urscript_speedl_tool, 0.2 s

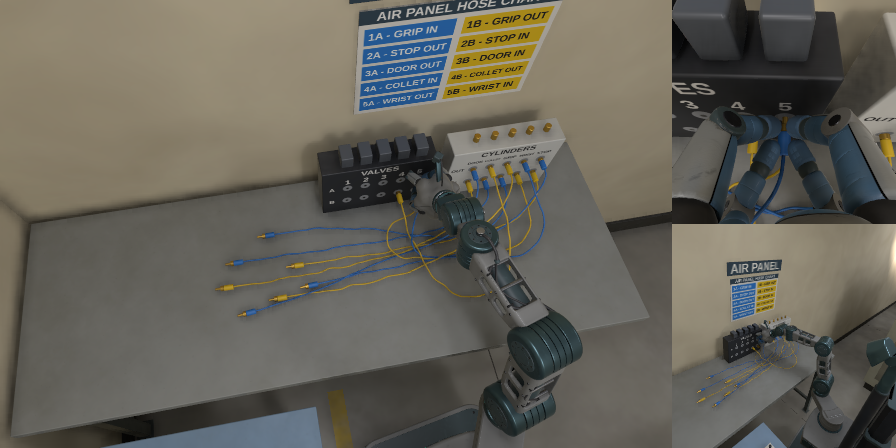R 222 1093 670, -15 69 71, 79 51 -33, 16, tips 0 -17 157, 17 0 158, 0 18 158, -18 0 158. Base. Camera 1226, 0 89 45, 100 -1 0

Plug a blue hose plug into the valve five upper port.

speedl(in_tool([0.007, -0.005, 0.008, 0.00, 0.00, 0.00]), a=5)
rq_move(255)
set_thumb([0.000, 0.031, -0.016])
set_index([-0.047, 0.000, -0.026])
set_middle([0.000, -0.024, -0.015])
set_ring([0.024, 0.000, -0.015])
set_base([0.000, 0.000, 0.00])
